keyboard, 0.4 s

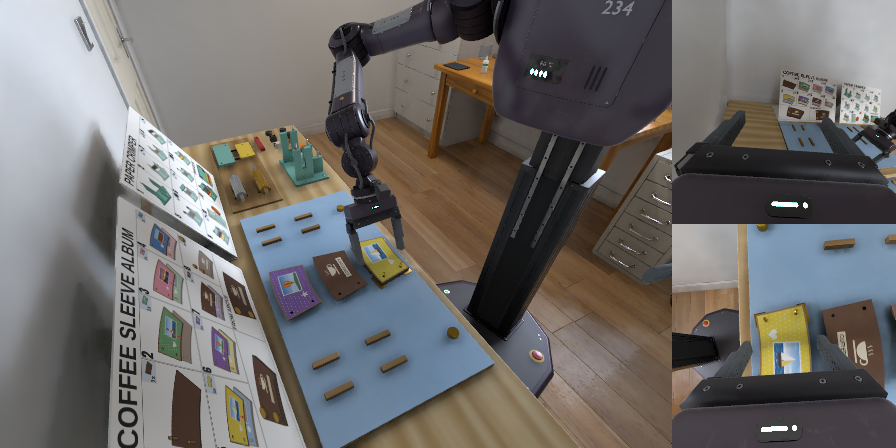R 84 527 527, 21 87 -45, -90 0 -43, 94. L 365 301 188, -98 7 -16, -17 -14 98, 110. Base. Camera 571, -2 64 77, 100 3 0

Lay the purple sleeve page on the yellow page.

R> a23 r27 s10 k1
